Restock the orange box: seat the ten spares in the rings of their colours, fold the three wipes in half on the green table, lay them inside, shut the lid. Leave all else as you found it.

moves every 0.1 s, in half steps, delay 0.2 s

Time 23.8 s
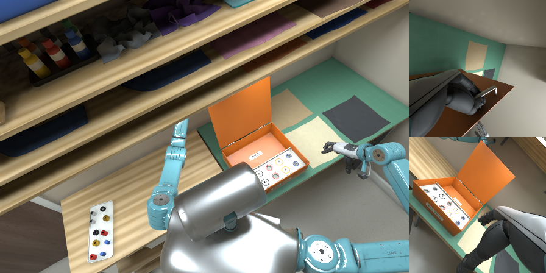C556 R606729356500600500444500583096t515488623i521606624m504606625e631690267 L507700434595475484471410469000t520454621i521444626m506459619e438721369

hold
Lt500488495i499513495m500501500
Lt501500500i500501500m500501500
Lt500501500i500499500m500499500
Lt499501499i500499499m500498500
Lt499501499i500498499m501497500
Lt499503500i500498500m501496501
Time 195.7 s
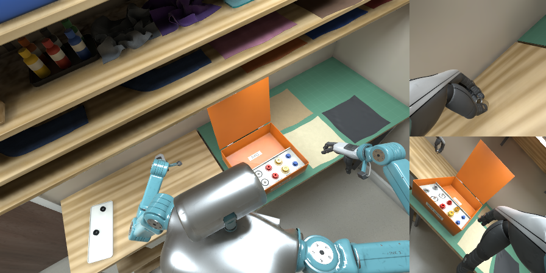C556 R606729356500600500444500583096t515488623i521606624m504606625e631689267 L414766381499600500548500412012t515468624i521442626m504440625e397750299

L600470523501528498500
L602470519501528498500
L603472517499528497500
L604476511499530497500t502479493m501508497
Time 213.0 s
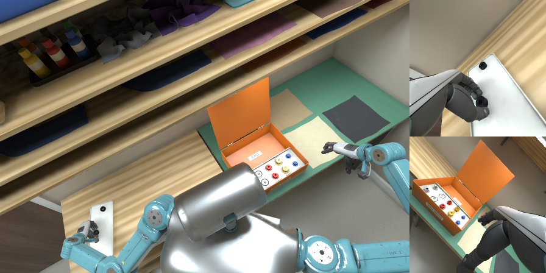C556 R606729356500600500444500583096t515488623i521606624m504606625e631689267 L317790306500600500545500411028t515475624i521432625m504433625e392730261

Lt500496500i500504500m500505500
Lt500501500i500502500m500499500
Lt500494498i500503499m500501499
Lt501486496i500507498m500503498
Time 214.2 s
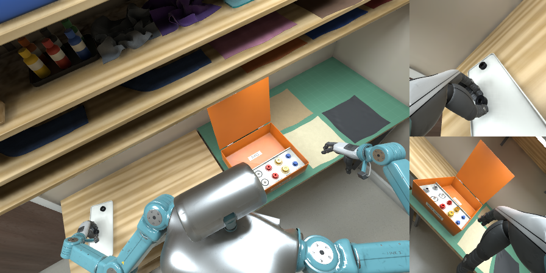C556 R606729356500600500444500583096t515488623i521606624m504606625e631689267 L317790306500600500545500411020t516471624i521435625m504436625e392730261

L512434517500504500500
L525426535500508500500
L544438555500510500500
L560458569500512500500t500486496i500510497m501505498
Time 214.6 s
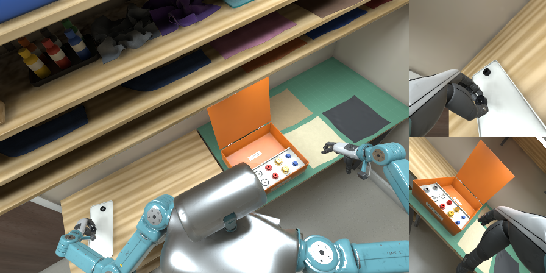C556 R606729356500600500444500583096t515488623i521606624m504606625e631689267 L319779308500600500543500410020t516471624i521435625m504436625e392727258

L569478576501512498500t500484495i500511496m501506498
L574488576501512498500t500482494i499512496m501507497
L577494575501512498500
L579494575500512500500
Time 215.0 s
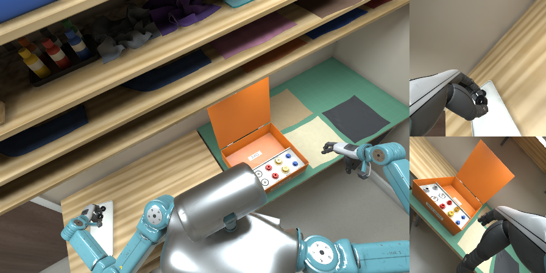C556 R606729356500600500444500583096t515488623i521606624m504606625e631689267 L333771325500600499535500406020t515471624i522436625m504436625e393726255

L581496571500512500500t502482495m500507498
L582496569501512498500
L582496569501514498500
L583496567501516498500
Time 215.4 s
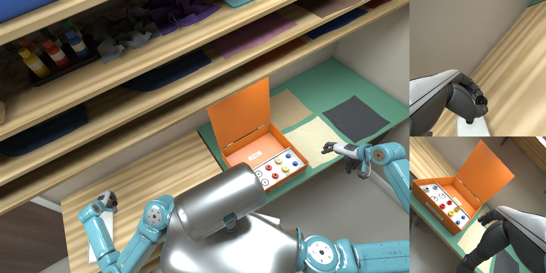C556 R606729356500600500444500583096t515488623i521606624m504606625e631689267 L350770340500600499527499404020t515471624i521436625m504437625e393728257

L584496566500520500500
L584496566500524500500
L584496566501524498500
L586496565501526498500t500485495i500509497m500505497
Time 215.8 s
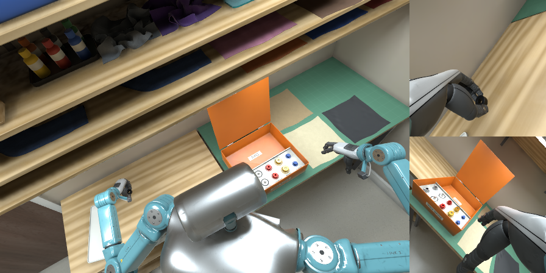C556 R606729356500600500444500583096t515488623i521606624m504606625e631689267 L366770352499600499515499401020t516471624i521436625m504437625e392730261

L587496563500526500500t500488496i500507498m500504498
L587496563500526500500
L588496561501526498500t500487497i499508498m501505499
L588496557501526498500t501485496i499510497m501506498
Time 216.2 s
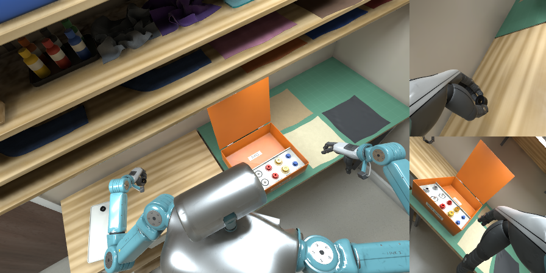C556 R606729356500600500444500583096t515488623i521606624m504606625e631689267 L386769367499600499495499400020t515471624i521435625m504436625e386733273

L593492552501528498500t501487496i499508497m501505498
L595490547500530500500t501485495i500510497
L598484537500530500500t501483495i500511497m500506498
L600480527501530498500t501482495m500507498
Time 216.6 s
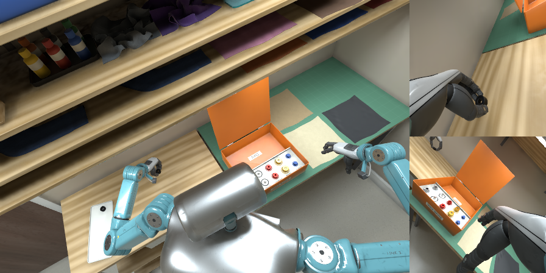C556 R606729356500600500444500583096t515488623i521606624m504606625e631689267 L405767379499600499475499403020t515471624i521436625m504436625e381733288

L603474517501528498500
L602472510501528498500m500507497e497496570
L603472504501528498500
L605474500501528498500
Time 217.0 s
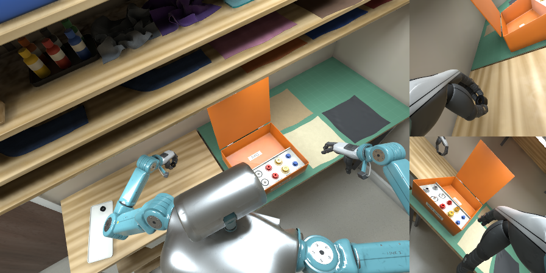C556 R606729356500600500444500583096t515488623i521606624m504606625e631689267 L427763383499600499455499411019t515471624i522436625m504436625e379732303

L605474496501528498500
L605476496501528498500
L605482496501526498500e540516582
L606486497498526499500e559532580
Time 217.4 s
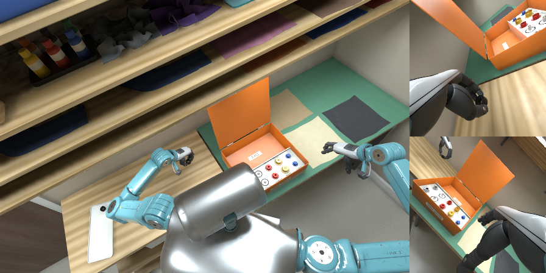C556 R606729356500600500444500583096t515488623i521606624m504606625e631689267 L446758382499600500440500420019t515471624i522436625m504437625e379730315

L608488493498526499500e572538576
L608490488501524498500
L606492483501522498500
L605492482501522498500
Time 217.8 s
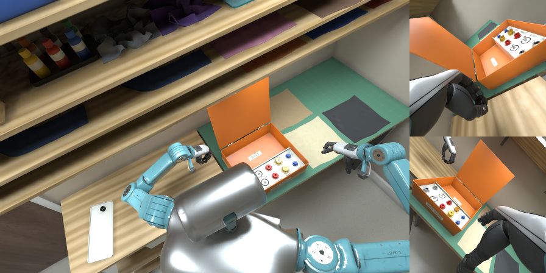C556 R606729356500600500444500583096t515488623i521606624m504606625e631689267 L471755381499600500425499434019t515471624i522436625m504437625e395737336

L605494480498522499500
L607496477498522499500
L605498476501520498500
L603500472501518498500
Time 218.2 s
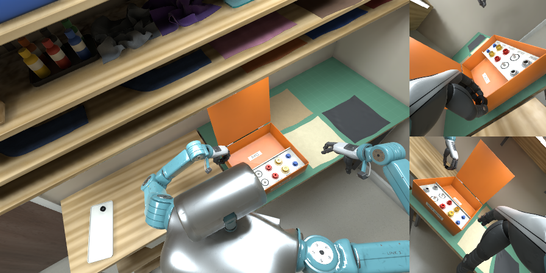C556 R606729356500600500444500583096t515488623i521606624m504606625e631689267 L493754377499600499415499447019t515471624i522436625m504437625e414742347

L602506470500514500500
L602512470500510500500
L599524475501508498500
L591536482501508498500
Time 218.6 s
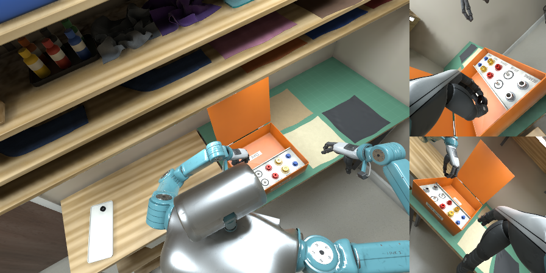C556 R606729356500600500444500583096t515488623i521606624m504606625e631689267 L515755371499600500410499456019t515471624i522436625m504437625e433744351

L571548491
L548556497
L522554500
L506542501
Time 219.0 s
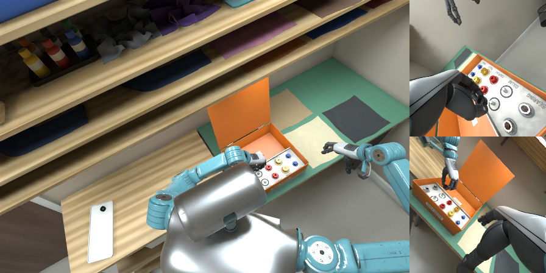C556 R606729356500600500444500583096t515488623i521606624m504606625e631689267 L530764368499600500409499460019t515471624i522436625m504437625e444746349

L497524501
hold
hold
hold
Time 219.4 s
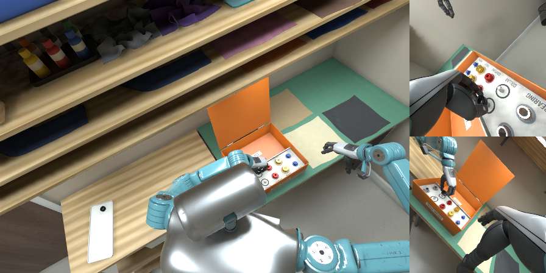C556 R606729356500600500444500583096t515488623i521606624m504606625e631689267 L531770368499600500409499459019t515471624i522436625m504437625e443748347

L500502500
L500504500
L499508502t502482494i498512496
L499508502
L500508500
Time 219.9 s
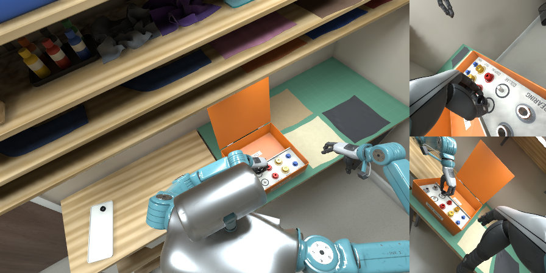C556 R606729356500600500444500583096t515488623i521606624m504606625e631689267 L531771368500600500409500459019t515471624i521436625m504437625e443748346

L501508498t500488497i500508498m501505499
L500508500
L500508500m501505498
L500508500
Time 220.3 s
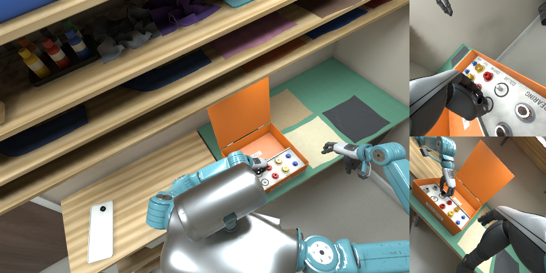C556 R606729356500600500444500583096t515488623i521606624m504606625e631689267 L531773368499600500409500459020t516471624i521435625m504437625e442749346

L500508500
L500508500
L500508500
L498508499
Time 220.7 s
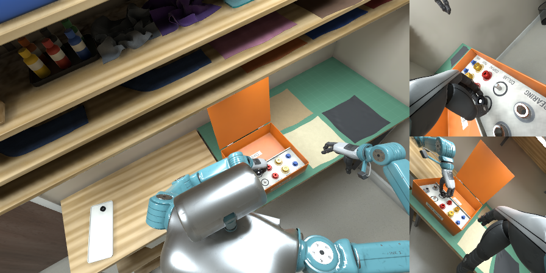C556 R606729356500600500444500583096t515488623i521606624m504606625e631689267 L531775368500600500409500460020t516471624i521436625m504437625e442749345

L498508499
L500506500
L499504502
hold
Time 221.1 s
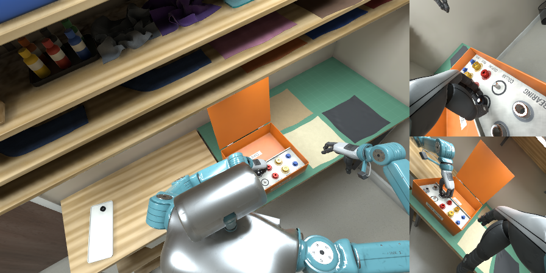C556 R606729356500600500444500583096t515488623i521606624m504606625e631689267 L531776368500600500409500460020t516471624i521435625m504437625e442749345

hold
Lt500491497i499506498m500504498
Lt500497499i500502499m500501499
Lt500501500i500499500m500499500
Lt500501500i500499500m500499500
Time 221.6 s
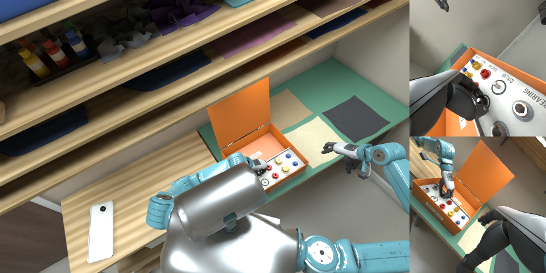C556 R606729356500600500444500583096t515488623i521606624m504606625e631689267 L531776368500600500409500460020t516471624i521435625m504436625e442750345

L500500500t500502500i500498500m500498500
Lt500502500i500498500m500498500
Lt500505500i500495500m500494500
Li500496500
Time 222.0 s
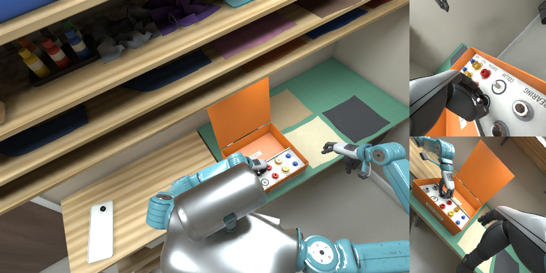C556 R606729356500600500444500583096t515488623i521606624m504606625e631689267 L531776369499600500409500459025t516474624i521432625m504434625e442750345

hold
hold
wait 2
L500478500t500503500i500497500m500497500
L496454498
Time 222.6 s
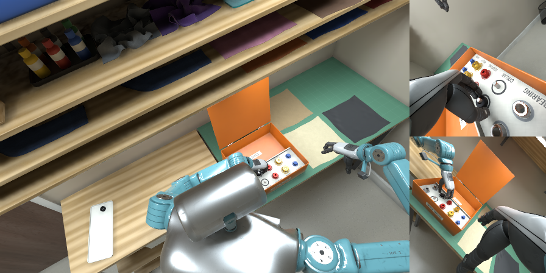C556 R606729356500600500444500583096t515488623i521606624m504606625e631689267 L531776368500600500409500459034t516478624i521429625m504429625e442750345

L484428501m500497500
L466414501
L439422506498496499500
L419444511498490499500
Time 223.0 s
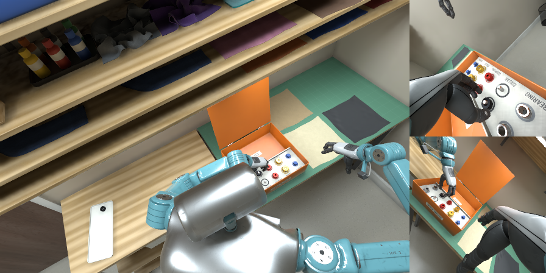C556 R606729356500600500444500583096t515488623i521606624m504606625e631689267 L529765368500600500409500459040t515480624i521426625m504426625e442746349

L405466520499486502500
L399480528499482502500
L397492532499478502500
L396498529500474500500
